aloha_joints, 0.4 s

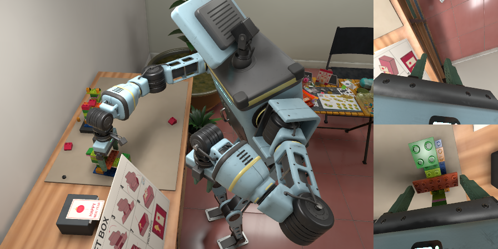R joints 108 -4 -84 40 82 -91 75, 620 -3 93, 0 0 -100, 50 87 0, 104. L joints 122 71 -81 134 105 -101 98, 340 301 203, 0 0 -100, -56 83 0, 40. Torso joints 444. Base. Camera 564 789 963, -23 -69 -68, -95 31 1
[2.122, 1.247, -1.412, 2.338, 1.830, -1.759, 1.710, 0.36, 1.887, -0.077, -1.463, 0.705, 1.436, -1.593, 1.302, 0.94, 0.444, 0.000, 0.000, 0.000]

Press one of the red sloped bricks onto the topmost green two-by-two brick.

[2.121, 1.245, -1.412, 2.338, 1.830, -1.759, 1.712, 0.36, 1.950, 0.044, -1.394, 0.934, 1.479, -1.714, 1.297, 0.45, 0.444, 0.000, 0.000, 0.000]
